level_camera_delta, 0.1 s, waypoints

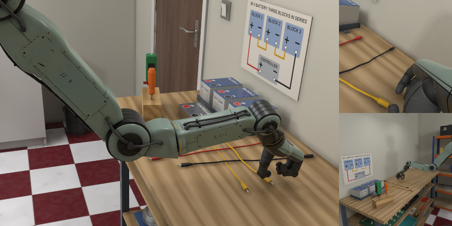R 328 650 1040, -10 99 11, 90 4 43, 13, tips 23 34 129, 23 79 130, 8 52 90, -13 48 80. Base. Camera 1530, 2 40 91, 100 -4 0

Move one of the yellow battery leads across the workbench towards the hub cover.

R494527513501493500499t500501500i500500500m500500500r500500500
